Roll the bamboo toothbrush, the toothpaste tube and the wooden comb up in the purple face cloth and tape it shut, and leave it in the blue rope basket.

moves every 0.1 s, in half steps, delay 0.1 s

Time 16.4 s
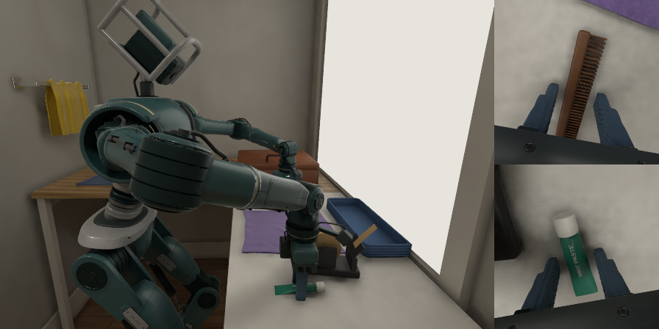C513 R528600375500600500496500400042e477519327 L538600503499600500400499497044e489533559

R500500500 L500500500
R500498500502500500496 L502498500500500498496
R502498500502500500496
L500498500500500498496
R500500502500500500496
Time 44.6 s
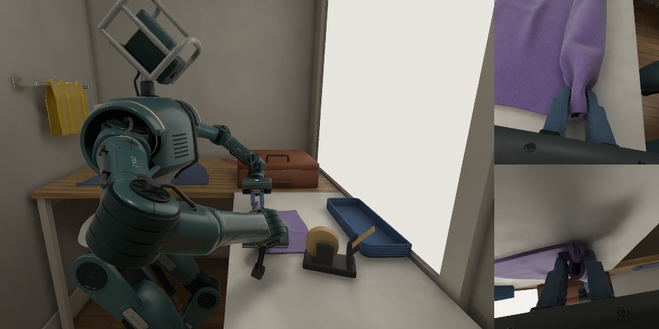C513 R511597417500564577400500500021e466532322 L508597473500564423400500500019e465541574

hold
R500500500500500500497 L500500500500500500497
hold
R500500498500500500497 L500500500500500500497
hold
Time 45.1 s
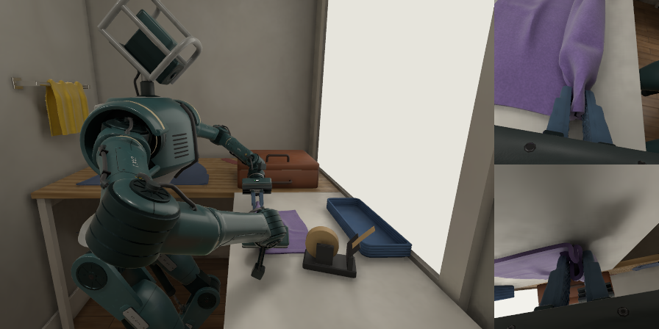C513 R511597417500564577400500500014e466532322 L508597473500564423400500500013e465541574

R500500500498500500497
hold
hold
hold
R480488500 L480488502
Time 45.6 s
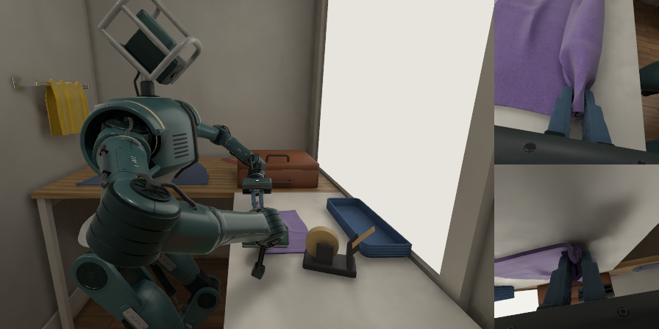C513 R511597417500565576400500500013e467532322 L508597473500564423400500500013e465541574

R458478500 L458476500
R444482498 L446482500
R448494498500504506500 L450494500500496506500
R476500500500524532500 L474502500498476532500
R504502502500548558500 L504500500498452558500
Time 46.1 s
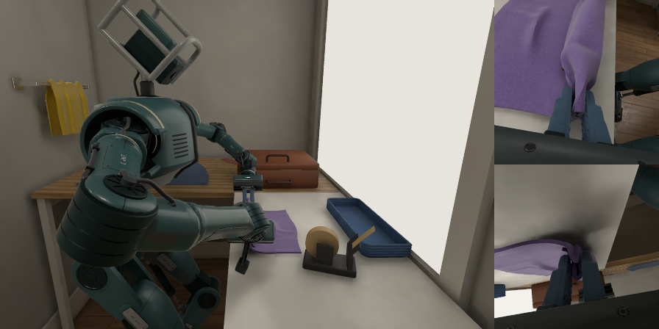C513 R500594417500565576400496503013e460530319 L497594473500564424400496497013e459538577

R520500502500562574500 L520500498498440574500
R522500502500564576500 L522500498498436576500
R522500502500564576500e522488508 L522500498498436576500
R522500502500564576500 L522498498498436576500
R522500504500564576500 L522500498498436576500
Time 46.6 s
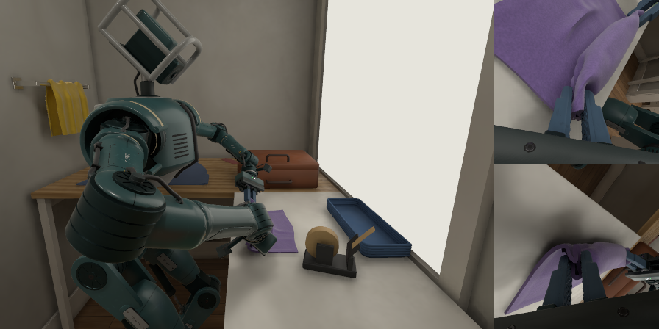C513 R505594418500564577438440551012e465528321 L502594472500564423438440450012e463538575

R520500504500564576500 L520502496498436576500
R520500504500564576500 L520500496498436576500
R520500504500564576500 L520498496498436576497e520490494
R520500504500562576500 L522500496498436576500
R522500504500562578500e528482514 L522500496498436576500
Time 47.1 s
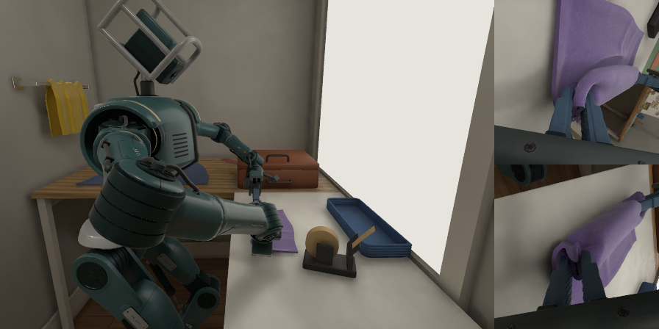C513 R510594419500564577523425562012e470526323 L508594472500564423523425438011e468537574

R522500502500564578500e528474514 L520500498498436576500
R522500502498564576500e526476514 L520500500498436576500
R520500502498564576500e524480514 L522500498498436576500
R518500502500560572500e522482514 L520500498498440572500e514492494
R514500500500538546500 L514500500498460546500
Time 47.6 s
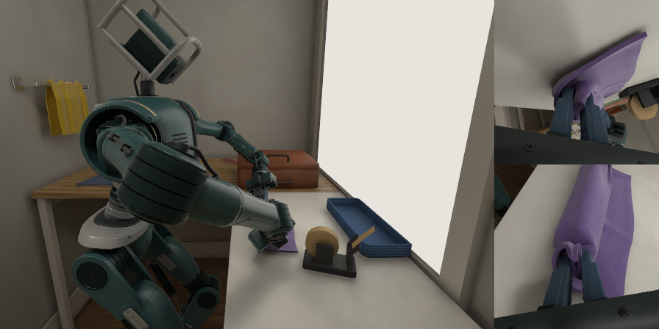C513 R515594420500564576586461533012e475521326 L512594471500564423586461467010e471536572

hold
R500500500500502502500
hold
hold
hold
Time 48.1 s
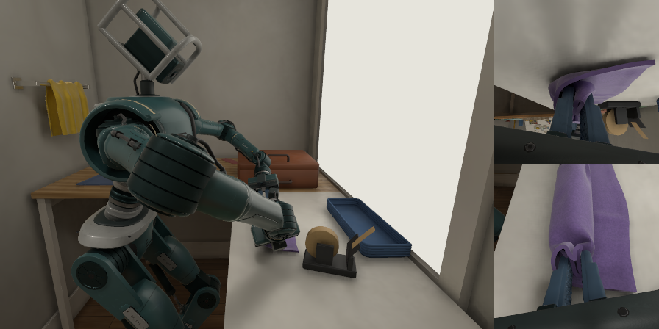C513 R517594420500564577597480517012e477519327 L514594471500564423596479483010e472536571

R504500500500500500512 L504500500500500502514
R510500500 L508500500
L508500500500500500500
R502498498 L504498502
R500496490 L500496510
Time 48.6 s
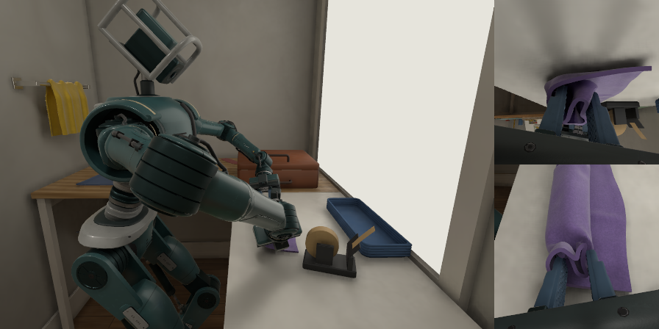C513 R518594420500564577597480517024e478520327 L515594471500564423597480483024e473536571

R500492482 L500492518
R500488472 L500490528
R500486466 L500486536
R500486462 L498486540
R500484464498498498500 L498484536502502498500
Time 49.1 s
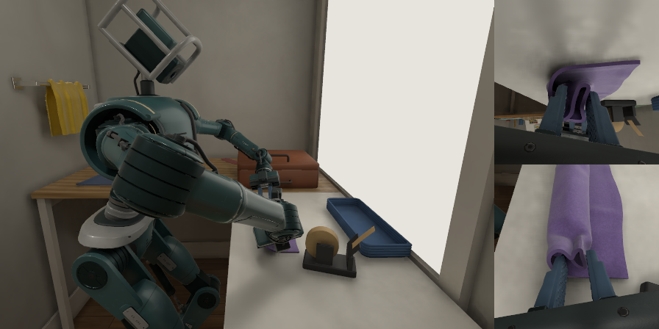C513 R518591413500564577597480516024e472519324 L515591477500564423596480483024e467534574

R500482482492486484500 L500480516504514484500
R500478504486470466503 L502476496508530466503
R504478516480452450500 L506476484512546448500
R508480516474440440500 L510478482516556438500
R514484516472432438500 L516482482518562434500
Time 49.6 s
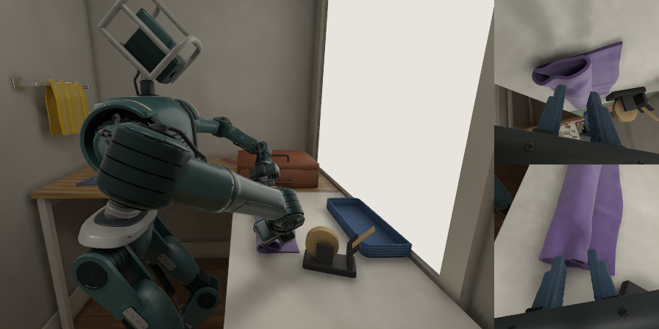C513 R519586411500573569580459543027e472514325 L516586479500569427580456459027e469532574

R520488516470428442500 L522486484518566434500
R524492514470426446500 L526492486518568438500
R526496514470424450500 L526498488518570440503
R526500512472420454503 L528500488518570440500e536494478
R526502510472418458500 L528502490518572442500
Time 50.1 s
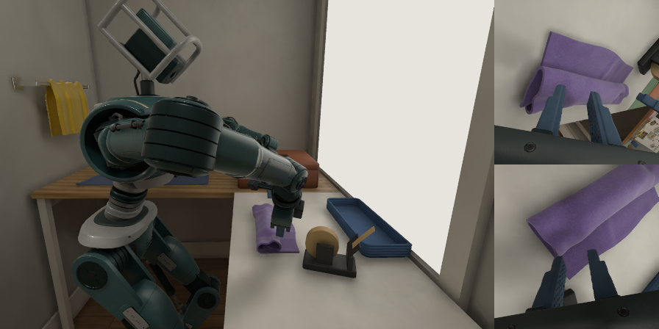C513 R524584415501588547509453588027e484508334 L522584475501578438508438422030e478532569

R526504508470418462500e540480544 L528502492520574444500
R528506508470416466505e544478554 L528504492520574446500
R526510506470414472500 L528510494520576450500
R524514504470412476506 L526514496520578452503
R520514502468410480500 L522514496520580454500
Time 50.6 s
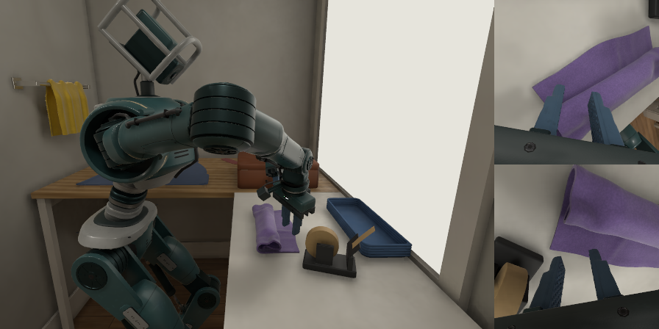C513 R532585417503597523432485572033e494504346 L529585473503587450431465436030e486531562

R516514502468410484500 L518514498520582456504
R512512500468410490500e528488552 L512512500520582458500
R510508500470414494500e524488550 L508508500518578462500
R506502500480446498500e514492532 L504504500512550476500
R500500500494480500500
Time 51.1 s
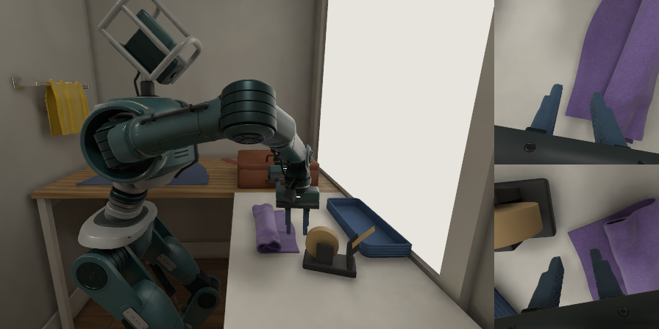C513 R535588417505600497400505503033e501502359 L533588473504592462400504497034e491531557

R500500500
R500500500 L500498498500500500500
R500502502500500500500 L500502500500500502497
R498510502500500504500 L494514504500500506500e502496498
R496520504500500510497 L488528506500500512500e500508498
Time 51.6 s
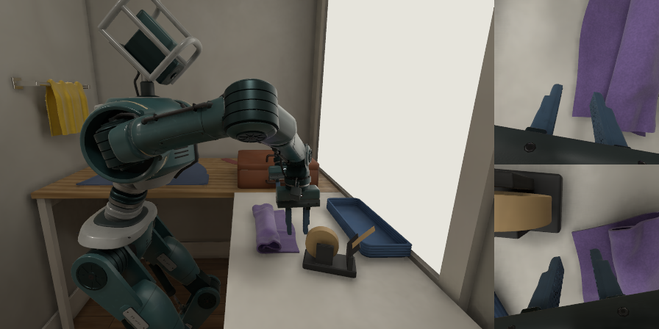C513 R535588418505600497400505500033e501503359 L533589473504593463400504500032e491531557

R494532506500500512500 L488540506500500514500e500518496
R492538508500500512500 L490546504500500514500e502518494
R494538504500500508500 L494540504
R498534502500500506500 L498528502
R498526500 L498514500
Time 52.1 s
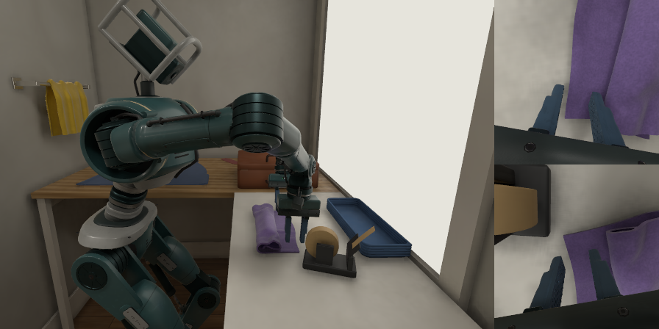C513 R534597419496600496400496500030e504509362 L531598474495593463400495501031e491535556

R500518500
hold
R500504500
hold
R500504500500500500470 L500502500500500500469
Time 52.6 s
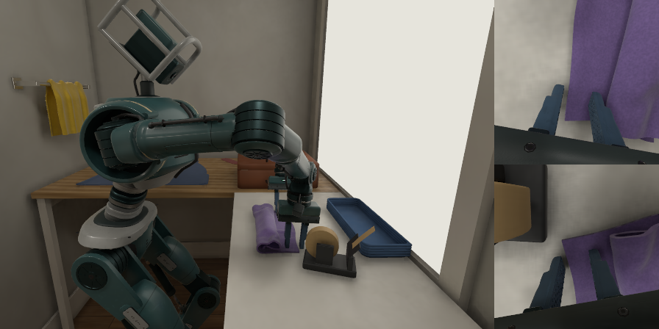C513 R534600419495600497400495500030e505510362 L531599474495593463400495501031e491535556

hold
hold
hold
hold
L500504502
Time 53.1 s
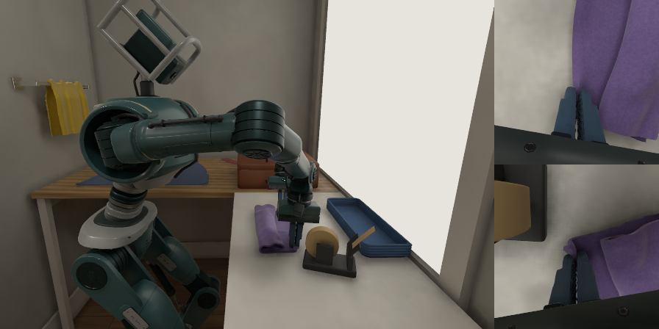C513 R534600419494600497400494499004e505510362 L531599474495593463400495501004e491535556

hold
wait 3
R494490498498502488500 L496490502500500490500
R486474498500502478500 L486476502500500478500
R472456498500500472500 L474458502500500472500
R462446498500500472500 L462450500500500474500
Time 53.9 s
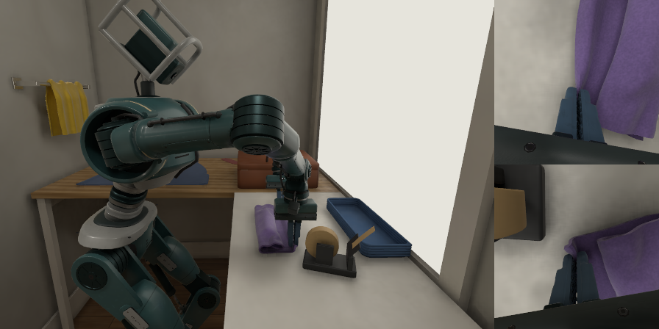C513 R532596419504600497400504500004e502504359 L529596474504593462400505501003e488532560

R450454500500500474500 L452456498500500474500
R440470500498500474500 L444472498500500474500
R438490498498500474500e492474502 L442492500502500474500
R446504498500500474500 L450506500502500474500
R466516498500500474500 L468516500500500474500
